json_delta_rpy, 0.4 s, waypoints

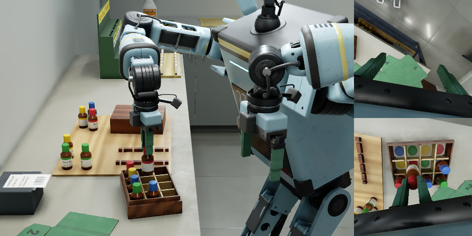R 425 -26 150, 0 -1 -100, -3 100 -1, 19. L 313 399 283, 0 0 -100, 0 100 0, 110. Base. Camera 818 1233 761, -33 -87 -37, -93 36 0

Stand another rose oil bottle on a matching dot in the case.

{"right": {"position": {"x": 0.0, "y": 0.0, "z": -34.3}, "rotation": {"roll": 0.0, "pitch": -0.1, "yaw": 0.0}, "grip": 0.00}, "left": {"position": {"x": 0.2, "y": 0.0, "z": -0.2}}, "base": {"forward": 0.0, "left": -0.1, "turn_left": 0.0}}
